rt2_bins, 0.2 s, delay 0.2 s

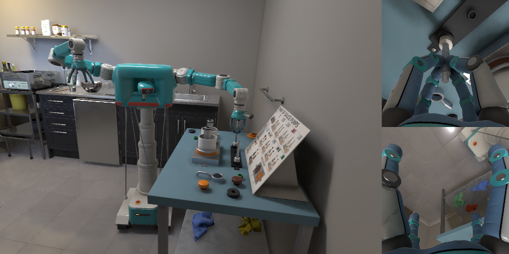R 328 -332 339, 0 0 -100, 0 100 0, 126, tips 0 -73 123, 72 0 123, 0 72 123, -72 0 123. L 481 613 111, 1 0 -100, 99 -14 1, 7, tips 0 10 123, 10 0 123, 0 -11 123, -11 0 123. Base. Camera 1696 339 500, -96 1 -29, -1 100 4

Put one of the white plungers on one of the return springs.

0 128 128 128 128 128 128 0 128 128 128 128 128 128 128 128 128 128 128 128 128 127 149 128 128 128 255 128 128 128 128 128 128 128 128 128 128 128 128 128 128 128
